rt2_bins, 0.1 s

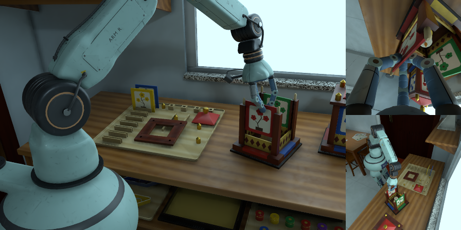R 460 -393 189, -14 -28 -95, 94 -35 -3, 1, tips 0 -11 146, 6 3 146, -6 3 146. Base. Camera -532 -498 660, 82 35 -45, 36 -93 -6

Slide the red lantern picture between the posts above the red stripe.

0 128 129 124 128 128 128 255 128 128 128 128 128 128 128 128 128 128 128 128
